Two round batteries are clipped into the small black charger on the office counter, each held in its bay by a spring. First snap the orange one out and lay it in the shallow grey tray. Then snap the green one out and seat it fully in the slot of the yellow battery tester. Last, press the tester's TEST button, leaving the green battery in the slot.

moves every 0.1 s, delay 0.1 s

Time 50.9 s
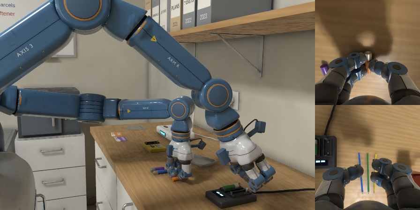C509 R551568415547588507535488407014t500481608i515517609m484517609e462478398 L514594486499600503543504410002t500514609i515489612m485488612e440543503

hold
hold
hold
hold
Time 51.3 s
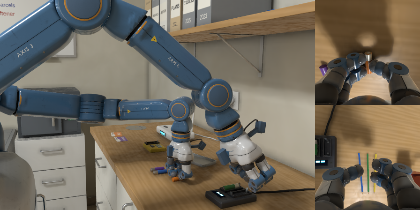C509 R551568415547588507535488407014t500481608i515517609m484517609e462478398 L514594486499600503543504410003t500514607i515488611m485488610e440543503

L499500500t500496497i500504497m500504497
L499501500
hold
L500502500t500495497i500506496m500505496
hold
Lt500494496m500506496
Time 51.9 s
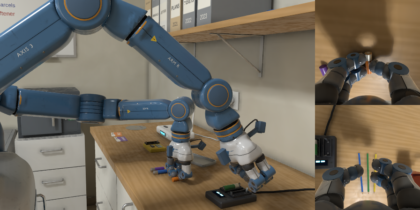C509 R551568415547588507535488407014t500481608i515517609m484517609e462478398 L514594486499600503543504410003t500514607i515488611m485488610e440544503

hold
Lt500493495i500507495m500506495
hold
hold
L500500500t500492494i500508494m500508494
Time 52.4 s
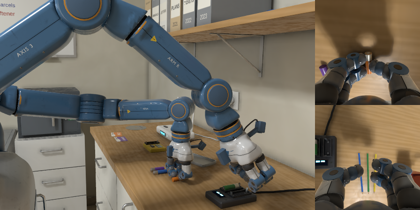C509 R551568415547588507535488407014t500481608i515517609m484517609e462478398 L514594486499600503543504410003t500514607i515488611m485488610e440544503

L500499500
L500497500
L499495500t500491493i500509493
L499494500
L499494500t500490493i500510493m500509493
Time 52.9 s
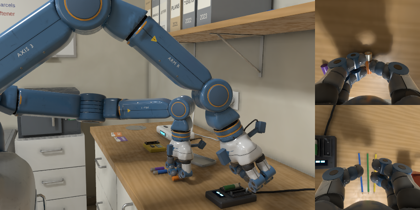C509 R551568415547588507535488407014t500481608i515517609m484517609e462478398 L514592486499600503543504410003t500514607i515488611m485488610e440543503

L500496499
hold
Lt500489491i500511491m500511492
hold
